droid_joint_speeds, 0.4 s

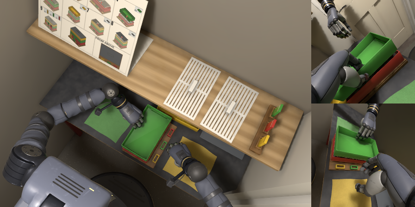R joints 51 67 -76 129 64 -46 2, 387 -163 892, 0 0 -100, 50 87 0, 35, tips 15 22 125, 21 72 126, 4 72 126, -12 72 122, -27 74 109. L joints 28 31 -41 91 90 -74 -76, 441 74 821, -1 -27 -96, 23 94 -27, 0, tips 17 -40 124, 21 -53 126, 5 -50 125, -12 -48 120, -26 -48 108. Torso joints 723. Base. Camera 160 -166 2115, 31 16 -94, 51 -86 3

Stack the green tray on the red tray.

[0.00, 0.00, 0.00, 0.00, 0.00, 0.00, 0.00, 0.64, 0.000, 0.000, 0.000, 0.000, 0.000, 0.000, 0.000, 0.000, 0.000, 0.000, 0.000, 0.000, 0.000, 0.000, 0.000, -0.01, 0.00, 0.00, -0.01, 0.00, 0.01, -0.01, 1.00, -0.004, 0.001, -0.001, 0.000, 0.000, 0.000, 0.000, 0.000, 0.000, 0.000, 0.003, -0.003, 0.003, -0.002, 0.001, 0.000, 0.000, 0.000, 0.000]
